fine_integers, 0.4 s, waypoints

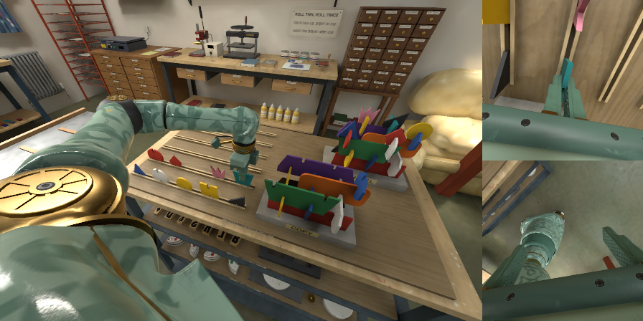R 354 -289 293, 0 0 -100, 0 -100 0, 110. L 433 376 64, 0 0 -100, 91 43 0, 6. Base. Head 46 41. Camera 118 61 522, 52 54 -66, 72 -69 0
35376,-28939,29276,-31415,-2,12,11000,43269,37611,6380,-16841,-26517,-39,561,0,0,0,8028,7145

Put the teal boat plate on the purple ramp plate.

35372,-28974,29263,-31415,-2,4,11000,43269,37611,8880,-16950,-26524,-59,0,6,3,3,8026,7145
